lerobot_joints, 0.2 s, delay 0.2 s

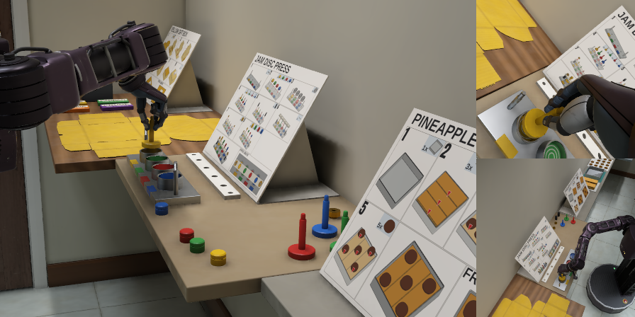R joints 99 -8 -105 64 67 -78 92, 587 125 107, 0 0 -100, 97 -26 0, 3, tips 15 30 104, 21 46 106, 5 45 105, -8 36 47, -18 35 43. Torso joints 578. Base. Camera -443 -1050 463, 73 63 -27, 66 -75 1
{"j1.pos": 98.5, "j2.pos": -7.7, "j3.pos": -105.2, "j4.pos": 63.8, "j5.pos": 67.4, "j6.pos": -77.6, "j7.pos": 91.7, "grip.pos": 3, "thumb_x.pos": 14.6, "thumb_y.pos": 30.4, "thumb_z.pos": 104.5, "index_x.pos": 21.2, "index_y.pos": 45.7, "index_z.pos": 105.6, "middle_x.pos": 4.8, "middle_y.pos": 45.4, "middle_z.pos": 105.1, "ring_x.pos": -8.1, "ring_y.pos": 35.7, "ring_z.pos": 47.0, "little_x.pos": -18.4, "little_y.pos": 35.2, "little_z.pos": 43.0, "t1.pos": 577.8, "forward.pos": 0.0, "left.pos": 0.0, "turn_left.pos": 0.0}

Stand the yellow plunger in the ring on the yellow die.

{"j1.pos": 98.6, "j2.pos": -8.5, "j3.pos": -106.5, "j4.pos": 64.5, "j5.pos": 65.7, "j6.pos": -78.4, "j7.pos": 93.7, "grip.pos": 0, "thumb_x.pos": 14.6, "thumb_y.pos": 42.0, "thumb_z.pos": 100.4, "index_x.pos": 18.7, "index_y.pos": 37.7, "index_z.pos": 102.6, "middle_x.pos": 4.8, "middle_y.pos": 39.9, "middle_z.pos": 102.1, "ring_x.pos": -8.2, "ring_y.pos": 34.9, "ring_z.pos": 47.6, "little_x.pos": -18.2, "little_y.pos": 35.3, "little_z.pos": 43.1, "t1.pos": 577.8, "forward.pos": 0.0, "left.pos": 0.0, "turn_left.pos": 0.0}
